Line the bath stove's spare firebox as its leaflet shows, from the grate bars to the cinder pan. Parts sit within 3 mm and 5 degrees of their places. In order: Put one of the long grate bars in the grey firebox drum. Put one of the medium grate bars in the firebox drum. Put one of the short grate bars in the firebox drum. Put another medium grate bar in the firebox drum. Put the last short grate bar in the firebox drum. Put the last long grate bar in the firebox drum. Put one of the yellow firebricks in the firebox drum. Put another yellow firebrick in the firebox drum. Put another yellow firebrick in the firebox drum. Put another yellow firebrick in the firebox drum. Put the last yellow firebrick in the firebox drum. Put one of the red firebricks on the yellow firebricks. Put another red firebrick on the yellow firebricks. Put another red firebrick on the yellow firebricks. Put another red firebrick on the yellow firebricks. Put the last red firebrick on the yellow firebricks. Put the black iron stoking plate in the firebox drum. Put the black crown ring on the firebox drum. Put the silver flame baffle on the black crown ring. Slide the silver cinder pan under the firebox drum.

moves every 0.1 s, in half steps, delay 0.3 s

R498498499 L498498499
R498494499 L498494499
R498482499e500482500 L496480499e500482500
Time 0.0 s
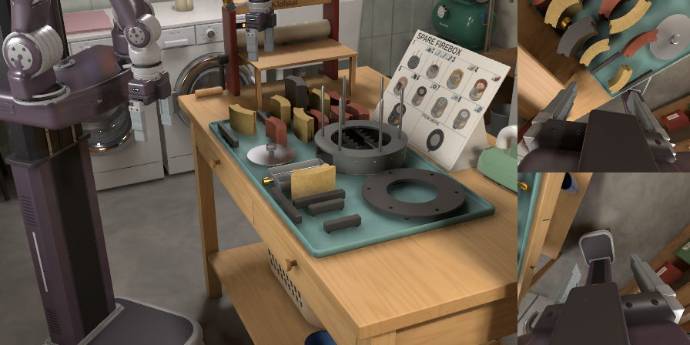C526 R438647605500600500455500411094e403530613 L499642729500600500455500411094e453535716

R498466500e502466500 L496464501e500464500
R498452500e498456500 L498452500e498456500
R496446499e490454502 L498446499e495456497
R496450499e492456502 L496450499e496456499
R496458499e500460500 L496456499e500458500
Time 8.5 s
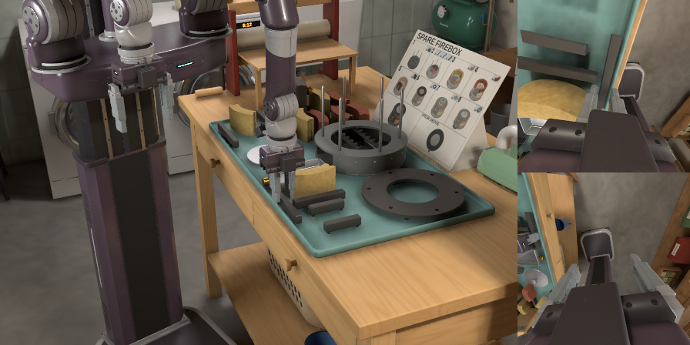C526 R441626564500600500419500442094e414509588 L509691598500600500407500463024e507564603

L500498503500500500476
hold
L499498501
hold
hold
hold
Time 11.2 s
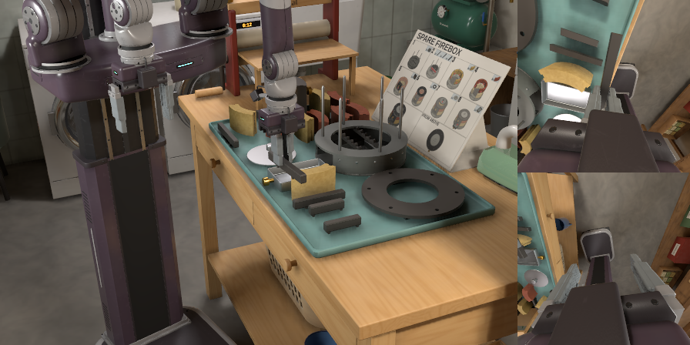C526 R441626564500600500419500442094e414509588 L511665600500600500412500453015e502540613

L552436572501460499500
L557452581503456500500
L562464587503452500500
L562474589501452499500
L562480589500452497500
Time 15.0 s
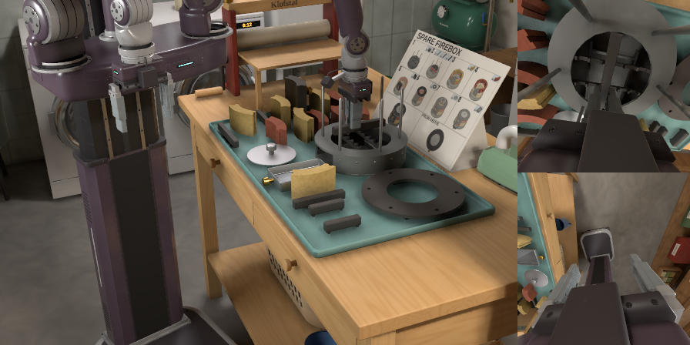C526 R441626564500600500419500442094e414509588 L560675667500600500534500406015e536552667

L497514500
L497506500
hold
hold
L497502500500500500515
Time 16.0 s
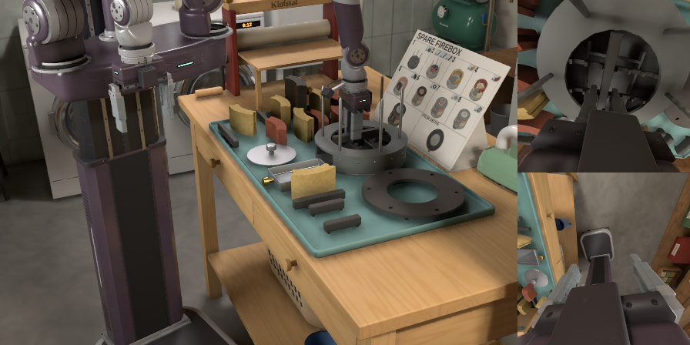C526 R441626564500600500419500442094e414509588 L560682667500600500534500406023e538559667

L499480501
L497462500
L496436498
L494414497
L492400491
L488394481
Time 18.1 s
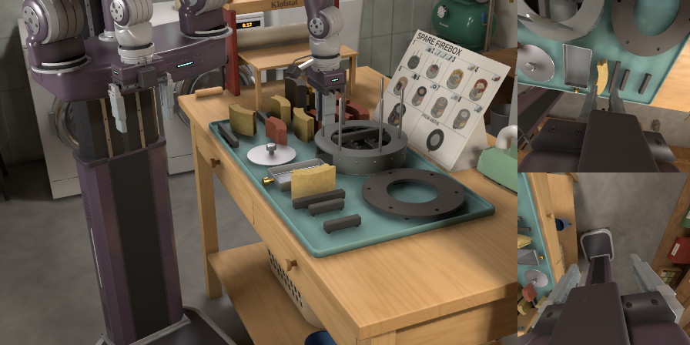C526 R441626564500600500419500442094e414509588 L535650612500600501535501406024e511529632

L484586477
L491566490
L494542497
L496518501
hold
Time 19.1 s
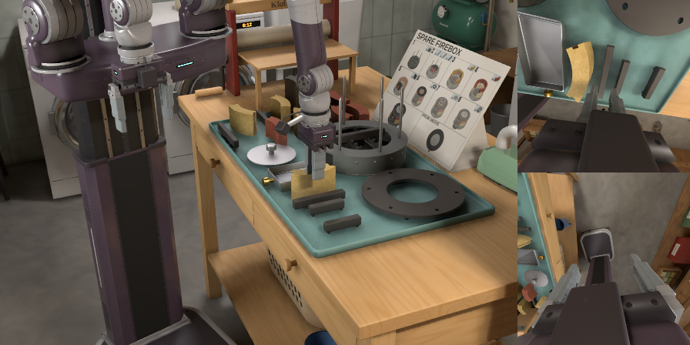C526 R441626564500600500419500442094e414509588 L529676599500600500535500406024e514553615

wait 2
L489502497
L481510493
L482532495
L487552498
L493552501
L499542501
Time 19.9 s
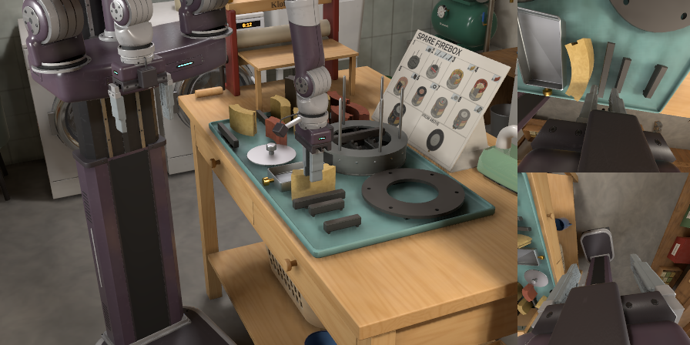C526 R441626564500600500419500442094e414509588 L527677598500600500535500406024e513554614

L499530501
L499520501
L499510501
hold
hold
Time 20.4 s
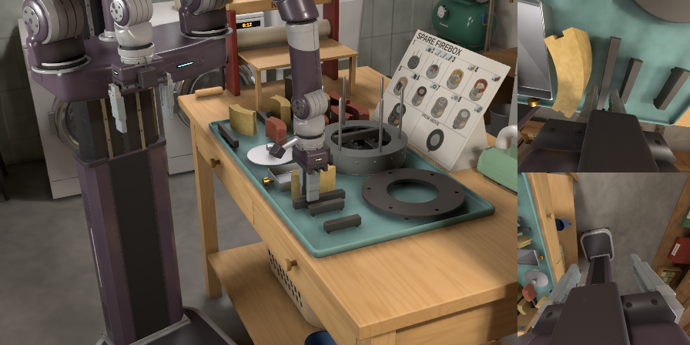C526 R441626564500600500419500442094e414509588 L526690598500600500535500406024e514566611

hold
L499498501500500500476
hold
hold
hold
hold
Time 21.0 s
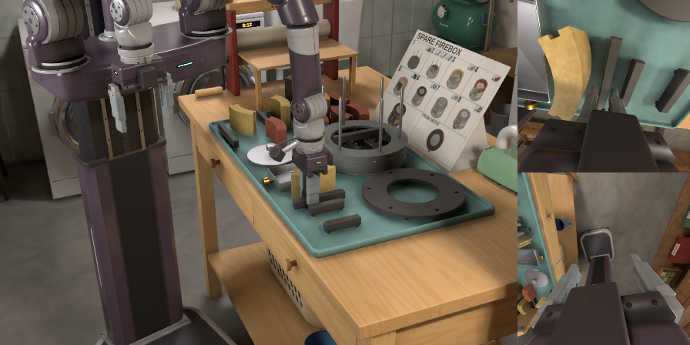C526 R441626564500600500419500442094e414509588 L526691598500600500535500406014e515567611

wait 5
L500490503
L499476501
L500454500
L500436500
L499430501
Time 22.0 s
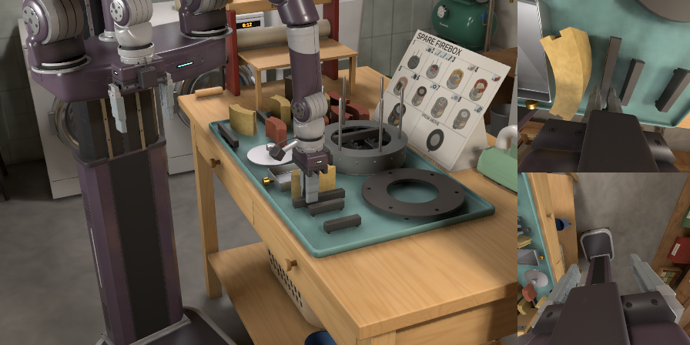C526 R441626564500600500419500442094e414509588 L526690598500600500535500406014e515566611

L498434504
L500450503
L500468503
L500484503
hold
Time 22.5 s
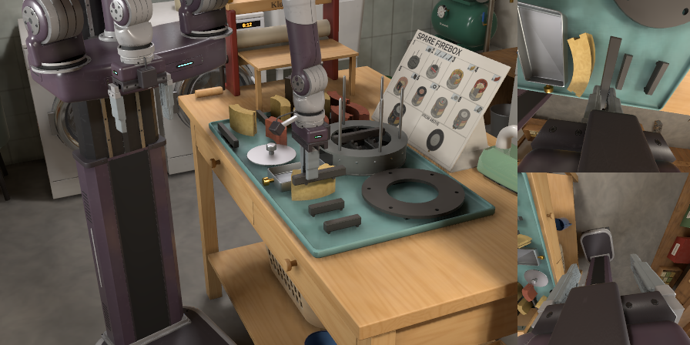C526 R441626564500600500419500442094e414509588 L526674598500600500535500406014e512552614

hold
hold
L499484501500500497500
L499468501
L501442504
L502420509
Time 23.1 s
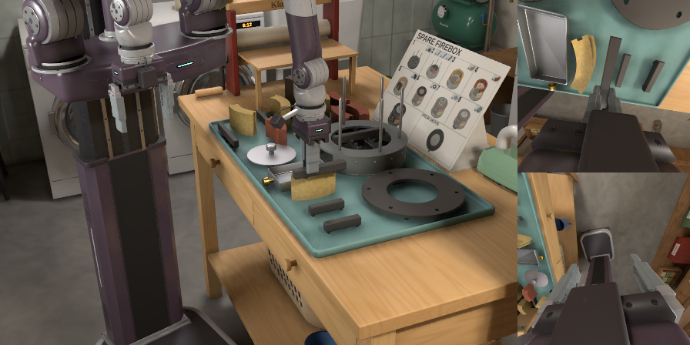C526 R441626564500600500419500442094e414509588 L526672598500600500535500406014e511549615

L508404517
L514400525
L522406536
L530414548
L539428561
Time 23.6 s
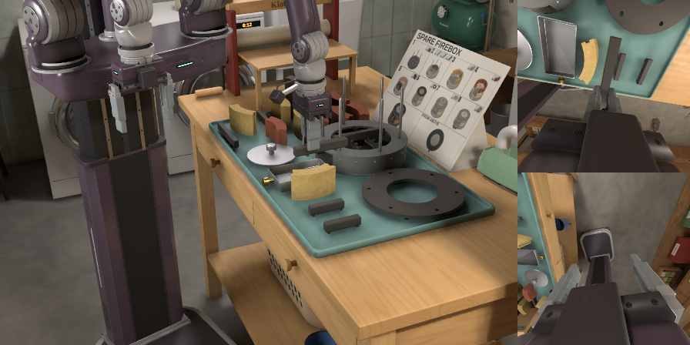C526 R441626564500600500419500442094e414509588 L527655600501600500535499406014e507535622

L546442574
L551460583
L555474588
L557488589
L555496590
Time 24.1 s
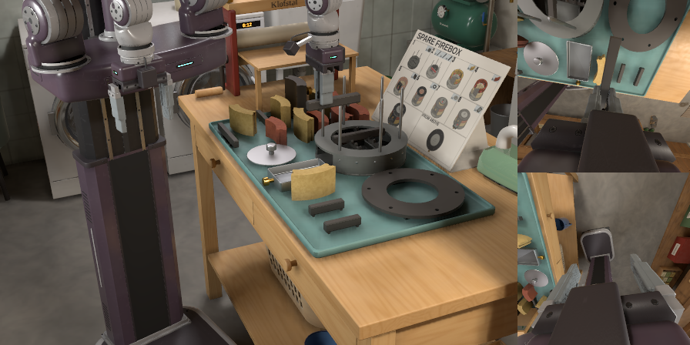C526 R441626564500600500419500442094e414509588 L536634615500600499535499406014e504520638

L554500589
L555502590
L554510589
L551522583
L533554554
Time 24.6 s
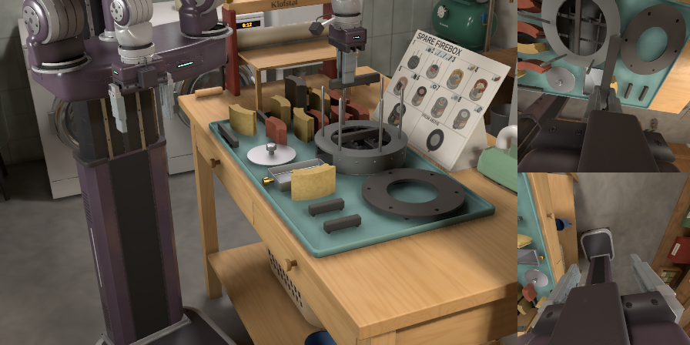C526 R441626564500600500419500442094e414509588 L552632638500600499535499406014e511520651

L513584523
L501598507
L499598501500502497500
L497594500
L496582501
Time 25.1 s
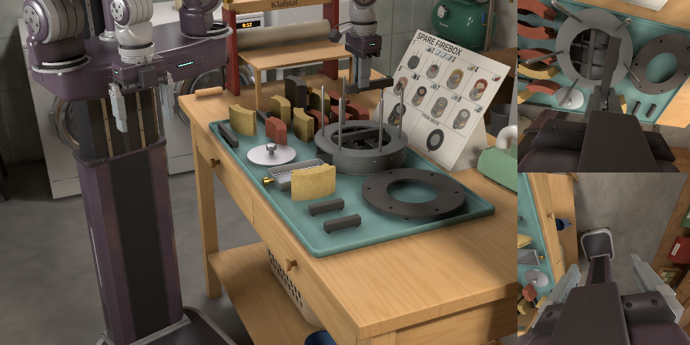C526 R441626565500600500419500442094e414509588 L563644655500600500535500406014e523530659

L496560501
L497536500
L497514500
hold
hold
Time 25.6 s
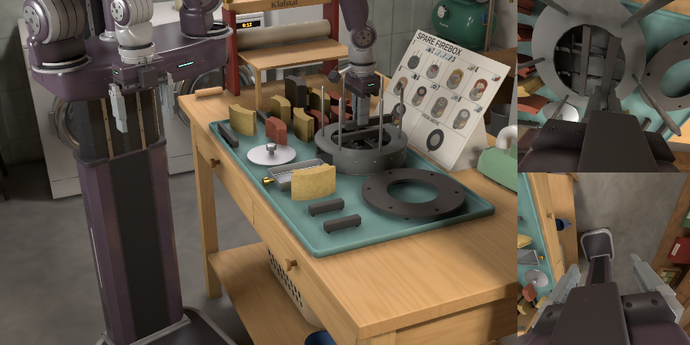C526 R442626564500600500419500442094e414509588 L563668655500600500535500406014e534548659

hold
hold
hold
hold
hold
hold
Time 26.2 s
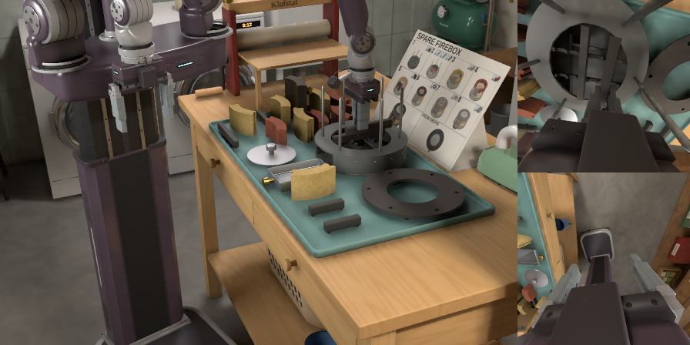C526 R441626564500600500419500442094e414509588 L563671655501600500534500406014e534550659

hold
L496496498
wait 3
L497504503
L494516503
L494524503
L496526501
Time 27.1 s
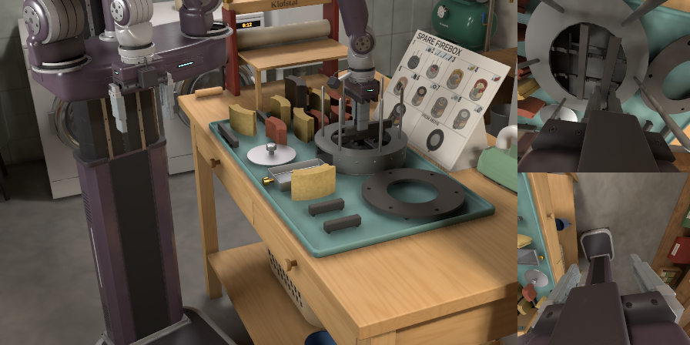C526 R441626564500600500419500442094e414509588 L563671655501600500534500406014e534550658

L497524500
L496522501
L496518501
L497514500500500500500
L497506500
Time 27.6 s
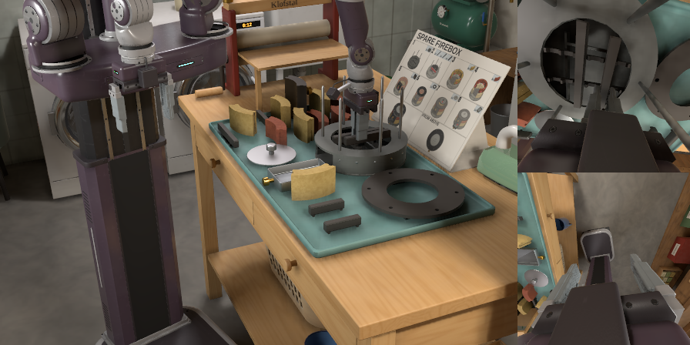C526 R441626564500600500419500442094e414509588 L563678655500600500534500406014e536556658

hold
hold
L499500501500500500514
L499500501500500500509
hold
hold
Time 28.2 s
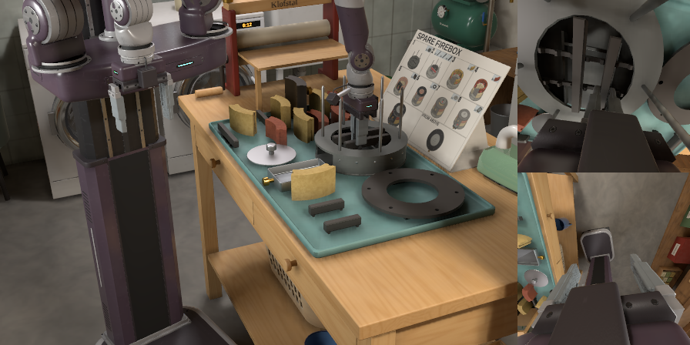C526 R441626564500600500419500442094e414509588 L563681655500600500534500406014e537559658

hold
hold
L497500500
hold
hold
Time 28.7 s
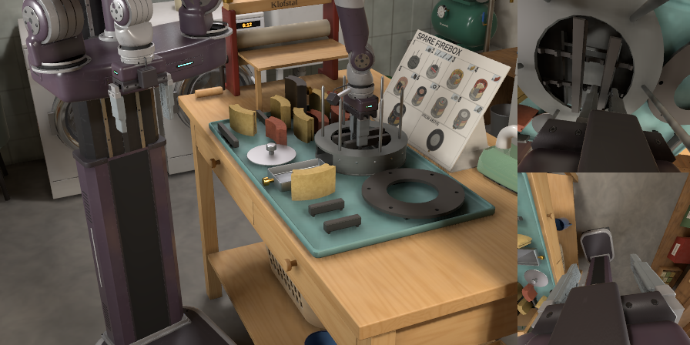C526 R441626564500600500419500442094e414509588 L563681655500600500534500406023e537560658

hold
L499482501
L497464503
L496438501
L496414498
L492402488
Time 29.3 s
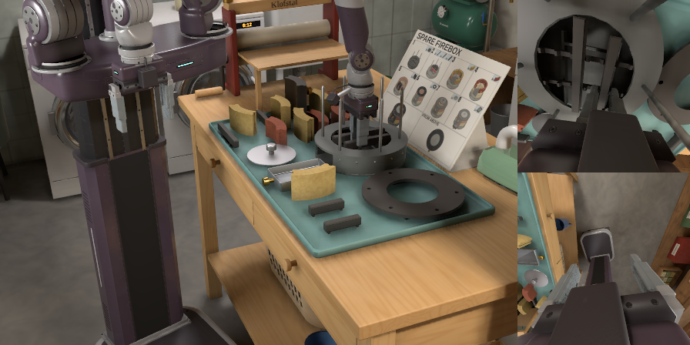C526 R441626564500600500419500442094e414509588 L563680655500600500534500406023e537558658

L487402474
L480414451
L470434428
L463462412
Re499500501 L461486403e480486437
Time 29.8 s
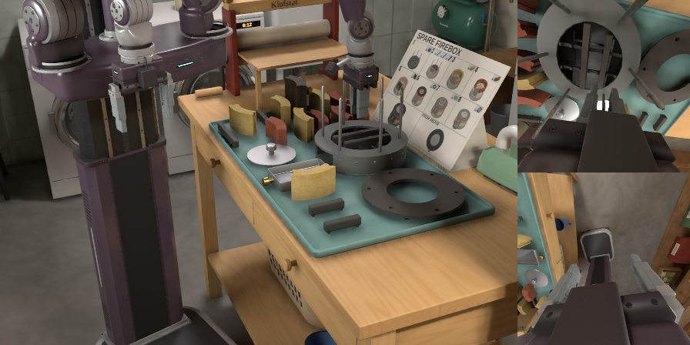C526 R441626564500600500419500442094e414509588 L561658653501600500534500406023e529540657

L460500399
L460508399
L458516400
L458522403
L459534405
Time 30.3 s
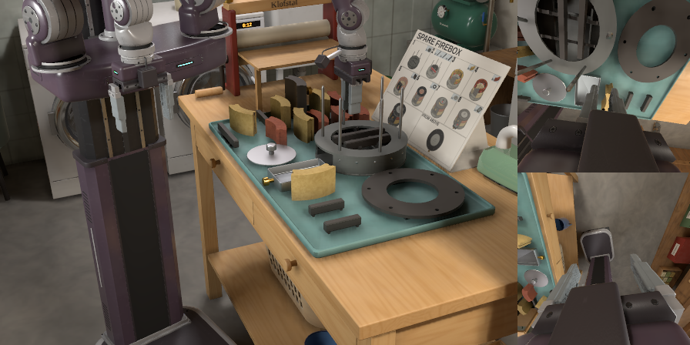C526 R441626564500600500419500442094e414509588 L552650629500600501534501406023e521532642

L462546410
L467562422
L472576433
L478584452
L484582471499500499500
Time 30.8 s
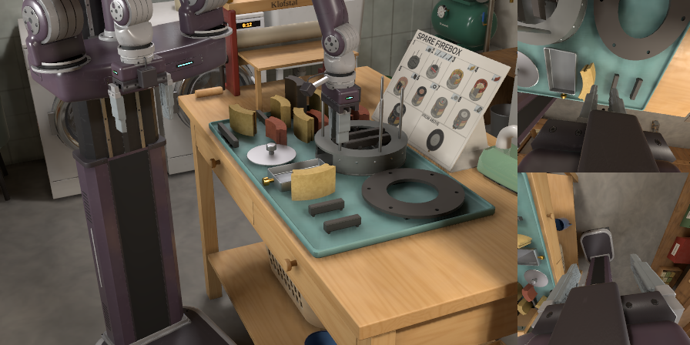C526 R441626564500600500419500442094e414509588 L542658603500600501535501406023e516540624

L491562487
L494540497
L496518501
L497504503
hold
